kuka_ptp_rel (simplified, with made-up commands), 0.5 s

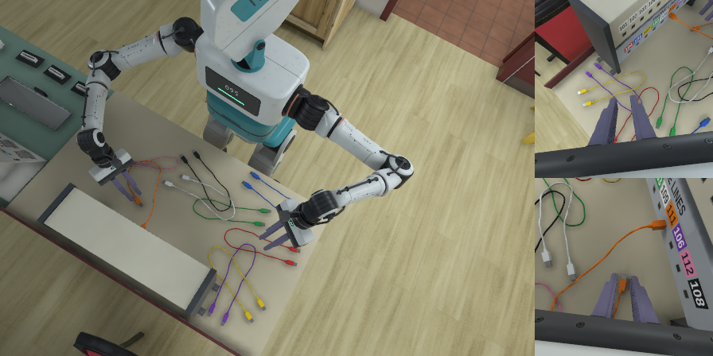R joints 60 44 -61 90 88 -73 -39, 529 -139 855, 11 50 -86, 97 -22 -1, 24. L joints 118 88 -100 119 100 -75 -1, 445 344 1031, 42 -27 -87, -55 -84 -1, 24. Torso joints 337. Base. Camera 710 347 2099, -38 -10 -92, -54 83 13

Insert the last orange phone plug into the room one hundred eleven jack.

R: PTP_REL {A1 -1.30, A2 -0.16, A3 -0.29, A4 -0.58, A5 -0.67, A6 1.21, A7 -1.04}
L: PTP_REL {A1 0.00, A2 -0.06, A3 -0.01, A4 -0.02, A5 -0.01, A6 0.00, A7 0.05}
